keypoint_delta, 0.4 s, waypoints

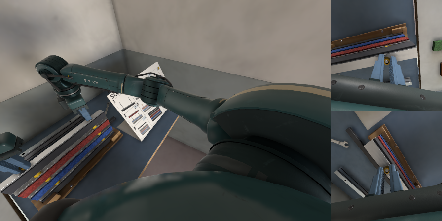R -328 374 336, -1 100 0, 65 1 -76, 12. L -441 381 134, 1 100 1, -83 2 -56, 13. Base. Camera 603, 0 71 70, 100 0 0

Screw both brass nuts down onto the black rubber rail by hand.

R499499499517501502487501497 L500499500499499516501500485 B500500500
